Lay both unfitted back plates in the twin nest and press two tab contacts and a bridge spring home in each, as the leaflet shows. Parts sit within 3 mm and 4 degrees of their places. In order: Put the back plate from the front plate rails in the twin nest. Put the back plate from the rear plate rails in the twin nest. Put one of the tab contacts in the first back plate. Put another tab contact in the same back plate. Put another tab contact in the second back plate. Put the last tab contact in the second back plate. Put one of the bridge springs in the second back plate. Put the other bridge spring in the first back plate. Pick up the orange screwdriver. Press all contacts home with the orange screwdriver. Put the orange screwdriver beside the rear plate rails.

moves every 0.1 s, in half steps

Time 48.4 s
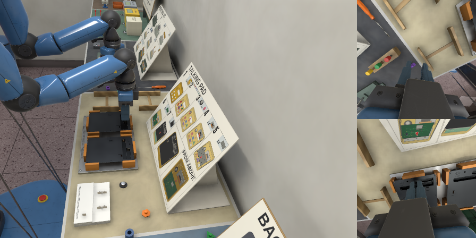C535 R469654459501600500521500402006e410602406 L449643520503600501445503416028e375608493

R491488420
R489496399
R489500393
R486502392
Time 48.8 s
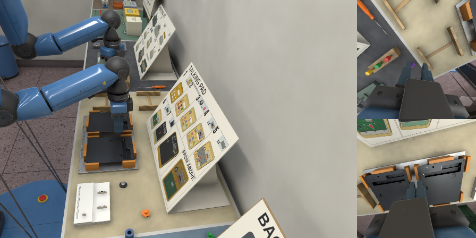C535 R467653437500600501521501402006e402606394 L449643520503600501445503416028e375608493

R487502394
R489500393
R489500393
R488502391
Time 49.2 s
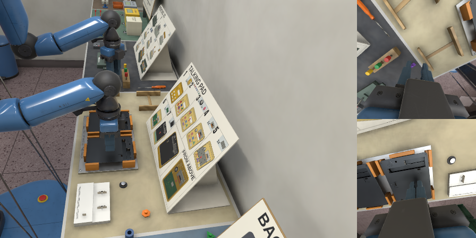C535 R464653413500600501521501402006e391608385 L449643520503600501445503416028e375608493

R488502391
R489500393
R489500393
R489502393
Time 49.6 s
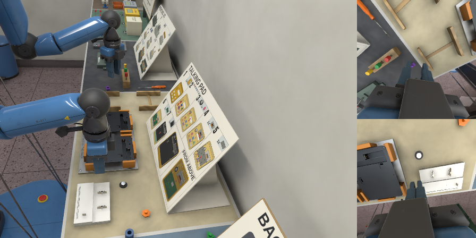C535 R461653389500600501521501402006e383609382 L449643520503600501445503416028e375608493

R489502393
R488500391
R489502395
R491508416
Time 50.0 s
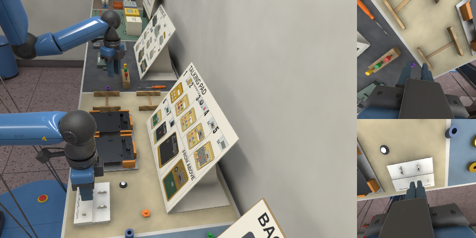C535 R458654369500600501521501402006e381609383 L449643520503600501445503416028e375608493

R494514440
R498520467
R501524487
R500516496
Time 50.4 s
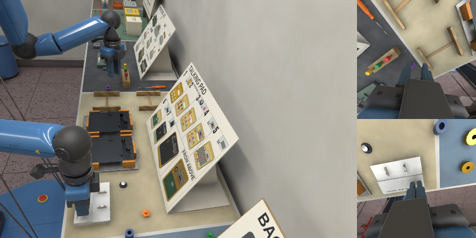C535 R458658360500600500521500402006e382609384 L449643520503600501445503416028e375608493

hold
R500500500
hold
R500502500
R500504500
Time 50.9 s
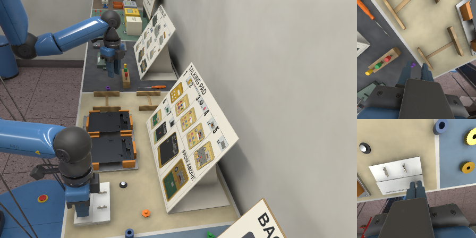C535 R458659360500600500521500402006e381609384 L449643520503600501445503416028e375608493

R500508500
R500508500
R500506500
R500504500
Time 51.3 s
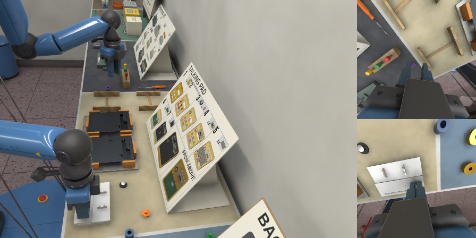C535 R458660360500600500521500402006e381609384 L449643520503600501445503416028e375608493

hold
hold
R500498500500500500494
hold
R500500500
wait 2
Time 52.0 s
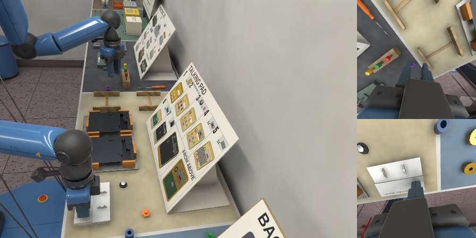C535 R458661360500600500521500402000e381609384 L449643520503600501445503416028e375608493

hold
hold
hold
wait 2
R500486500
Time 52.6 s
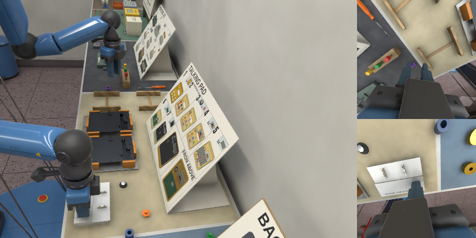C535 R458661360500600500521500402000e381609384 L449643520503600501445503416028e375608493

R499472503
R501462519
R502460540
R503474569
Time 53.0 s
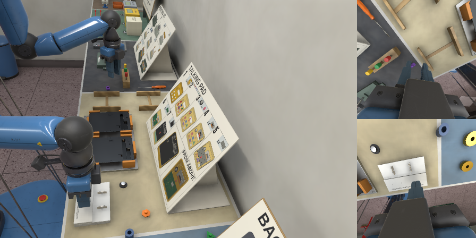C535 R458653365500600500521500402000e381609383 L449643520503600501445503416028e375608493

R504492593
R505498601
R505500601
R505500603
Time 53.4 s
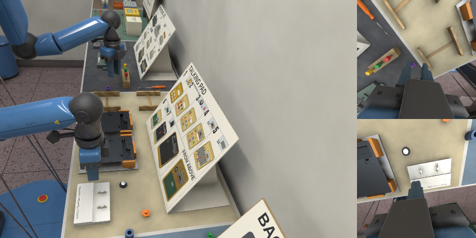C535 R459652386500600499521499402000e381609382 L449643520503600501445503416028e375608493

R505500603
R505500603
R505500603
R505500603
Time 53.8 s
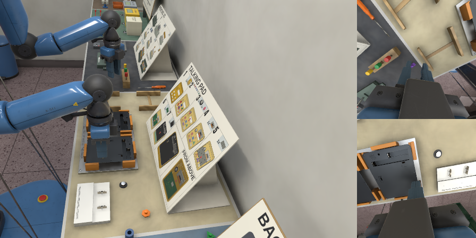C535 R460652406500600499521499402000e386609383 L449643520503600501445503416028e375608493

R505502603
R505500603
R505500603
R505500603
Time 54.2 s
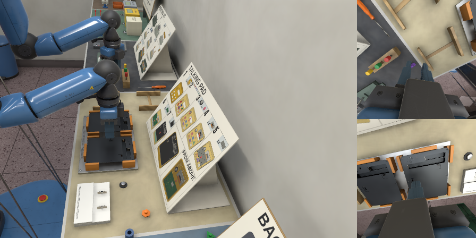C535 R461652432500600499521499402000e395608390 L449643520503600501445503416028e375608493

R506500605
R506500605
R507500602
R506498598
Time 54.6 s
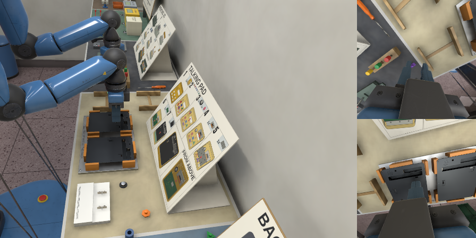C535 R463652455500600499521499402000e405604401 L449643520503600501445503416028e375608493

R506500594
R504506571
R502510544
R502518521
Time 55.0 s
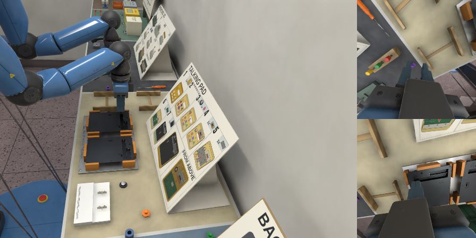C535 R464654471500600499521499402000e410600411 L449643520503600501445503416028e375608493

R500520506
R500514500
hold
hold
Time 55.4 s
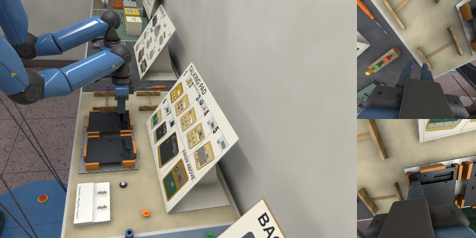C535 R464656472500600500521500402000e411600412 L449643520503600501445503416028e375608493

hold
R498502501
R499504503
R499504503
R499504503
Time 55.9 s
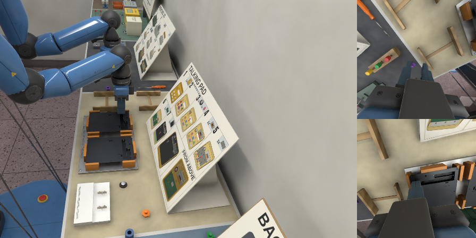C535 R464657472500600500521500402000e411600412 L449643520503600501445503416028e375608493

R498506501
R500506500
hold
hold
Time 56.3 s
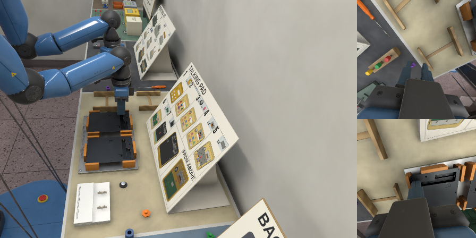C535 R464658472500600500521500402000e411600412 L449643520503600501445503416028e375608493

hold
hold
R498500501500500500510
R498500501500500500508
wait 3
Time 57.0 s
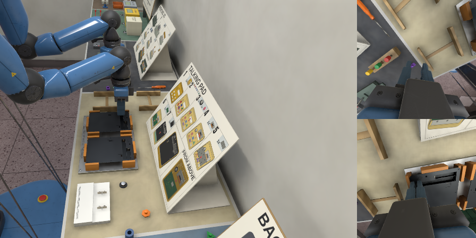C535 R464658472500600500521500402006e411600412 L449643520503600501445503416028e375608493

hold
hold
hold
R500482496
R500468489500502500525
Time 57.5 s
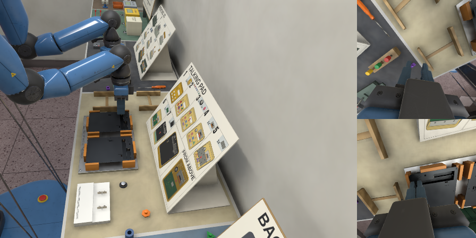C535 R464656471500600500520500402006e410600412 L449643520503600501445503416028e375608493

R500474472500514500500
R500488451500528500500
R503496435500534500500
R502498426500536500500
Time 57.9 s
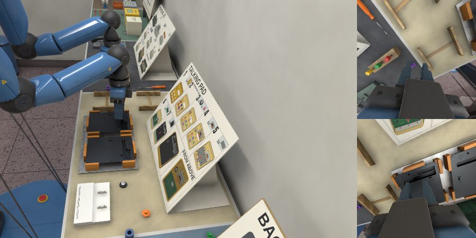C535 R464653460500600500499500400031e407603405 L449643520503600501445503416028e375608493

R501500425500538500500
R502500426500538500500
R500500427498536501500
R500500427498536501500
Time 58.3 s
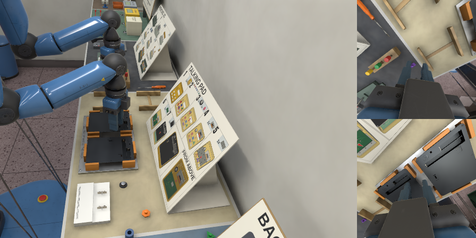C535 R464653443500600500471500404031e402606396 L449643520503600501445503416028e375608493

R502502426500536500500
R502502426500536500500
R501500425498536501500
R501500425498536501500
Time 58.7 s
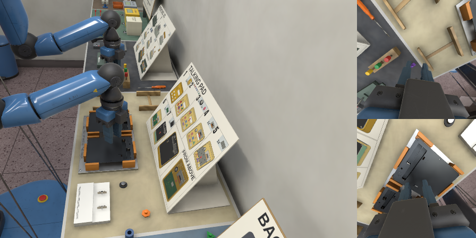C535 R464653426500600500445500416031e396608389 L449643520503600501445503416028e375608493

R502500426500538500500
R502500426500538500500
R502500426497536499500
R502500426497536499500
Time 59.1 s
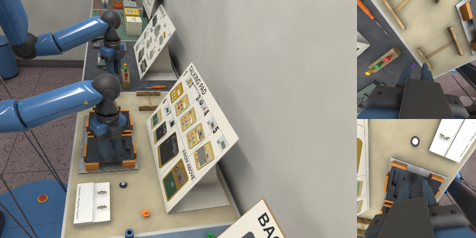C535 R464654410500600500424500435031e390608385 L449643520503600501445503416028e375608493

R500500427500536500500
R500500427500536500500
R502500426498536501500
R502502426498536501500
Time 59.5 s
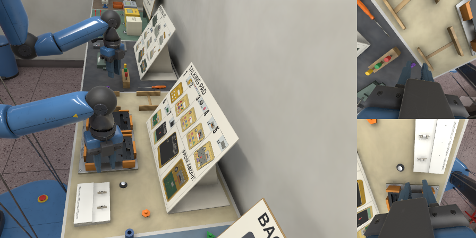C535 R464654393500600501409500459031e387609383 L449643520503600501445503416028e375608493

R501502431498536501500
R502504439497532499500
R501510457497520499500
R500518477500510500500
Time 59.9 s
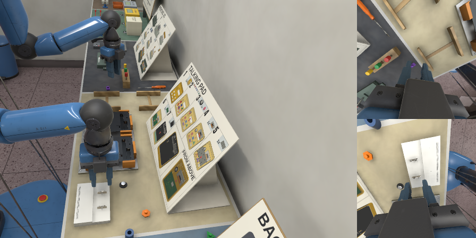C535 R465656382500600500402500478031e386609383 L449643520503600501445503416028e375608493

R501526491
R501528497
R497516499
R498504501
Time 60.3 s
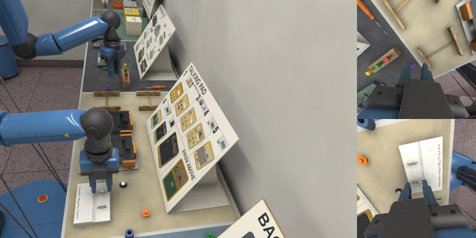C535 R465660381500600500402500479031e385609383 L449643520503600501445503416028e375608493

R500500500
hold
hold
R500504500500502500500
R500506500
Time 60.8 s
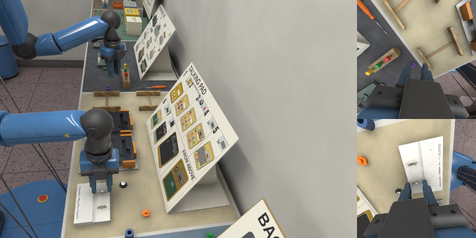C535 R465661381500600500402500480031e385609383 L449643520503600501445503416028e375608493

R500508500
R500508500
hold
hold
R500500500500500500469
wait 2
